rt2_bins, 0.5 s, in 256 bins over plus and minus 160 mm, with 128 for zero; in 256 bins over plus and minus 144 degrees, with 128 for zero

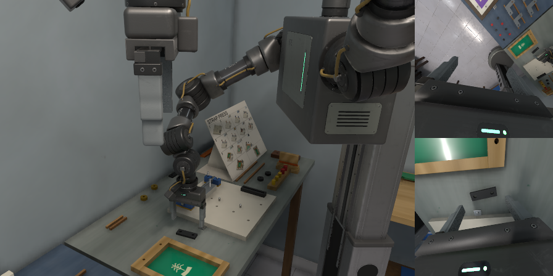R 416 -71 60, 0 -1 -100, 92 -39 0, 92. L 428 478 586, 0 0 -100, 0 -100 0, 110. Base. Camera 381 856 703, -3 -93 -36, -100 2 2

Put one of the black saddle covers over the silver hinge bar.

0 129 133 121 128 128 128 43 128 128 128 128 128 128 0 128 128 128
